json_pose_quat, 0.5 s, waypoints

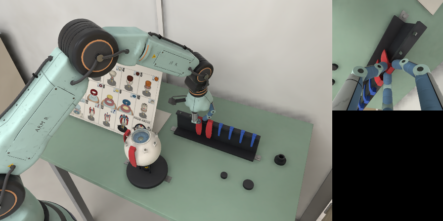R 544 -272 913, 14 -1 -99, 99 1 14, 14, tips 0 -9 147, 16 9 146, -15 8 146. Base. Camera -121 -520 1646, 62 36 -70, 45 -89 -6
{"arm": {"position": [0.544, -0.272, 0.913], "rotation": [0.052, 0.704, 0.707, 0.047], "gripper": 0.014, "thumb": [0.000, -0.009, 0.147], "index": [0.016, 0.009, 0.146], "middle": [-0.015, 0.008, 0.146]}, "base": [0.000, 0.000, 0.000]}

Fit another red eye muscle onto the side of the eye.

{"arm": {"position": [0.545, -0.272, 0.924], "rotation": [0.022, 0.705, 0.709, 0.019], "gripper": 0.000, "thumb": [0.000, -0.004, 0.143], "index": [0.008, 0.005, 0.143], "middle": [-0.006, 0.004, 0.142]}}
